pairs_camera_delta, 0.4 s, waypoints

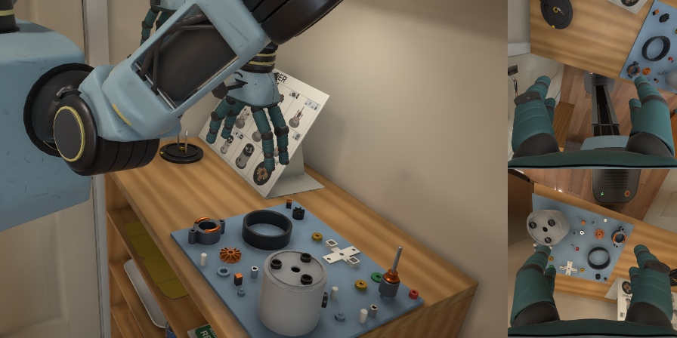R -12 -38 775, -11 89 44, -75 -36 55, 112, tips 19 -66 131, 19 66 131, -19 66 131, -19 -66 131. L -181 -258 989, -11 89 44, 75 36 -56, 112, tips 19 66 131, 19 -66 131, -19 -66 131, -19 66 131. Base. Camera 577, 10 -89 -44

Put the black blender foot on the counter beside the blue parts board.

R: position x=+0 y=+0 z=+0 rotation rx=+0.0 ry=+0.0 rz=-0.1 | L: position x=-18 y=+51 z=+155 rotation rx=-1.3 ry=+11.1 rz=+5.5 | base forward=+0 left=+0 turn_left=+0.0
